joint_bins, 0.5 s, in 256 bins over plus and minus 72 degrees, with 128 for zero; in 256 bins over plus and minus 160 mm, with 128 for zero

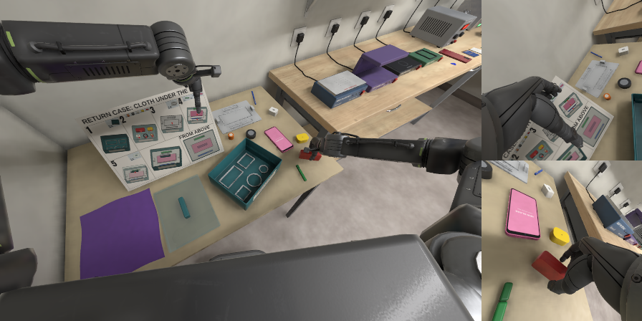R joints 74 65 -113 100 28 -43 89, 510 -363 857, 0 0 -100, 96 -28 0, 27, tips 13 13 105, 13 67 105, 5 37 62, -8 34 55, -18 33 50. L joints 111 28 -109 101 70 -68 79, 572 63 1128, 0 0 -100, -100 0 0, 81, tips 13 10 103, 18 -89 104, 3 -90 105, -11 -90 102, -24 -88 86. Torso joints 801. Base. Camera 124 -10 1458, 54 -7 -84, -12 -99 0

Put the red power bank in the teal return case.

121 132 132 134 102 124 145 44 128 133 128 128 122 128 128 128 128 128 128 128 128 128 128 128 128 128 128 128 128 128 255 128 128 128 128 128 128 128 128 128 128 128 128 128 128 128 128 128 128 128
